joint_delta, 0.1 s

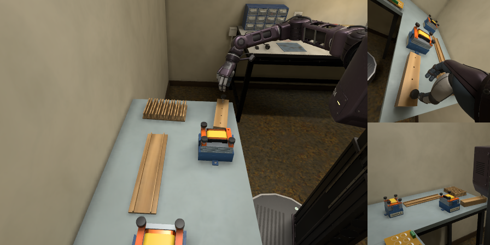R joints 80 63 -94 91 117 -52 -58, 487 -229 136, 0 1 -100, 30 96 1, 38, tips 13 14 104, 20 65 105, 5 65 105, -8 34 56, -18 33 51. Torso joints 749. Base. Camera 382 652 662, 25 -71 -66, -94 -34 1

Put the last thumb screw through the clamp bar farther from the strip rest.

R469493502473500517470501t500499500i500500500m500500500r500500500l500500500 B500500500
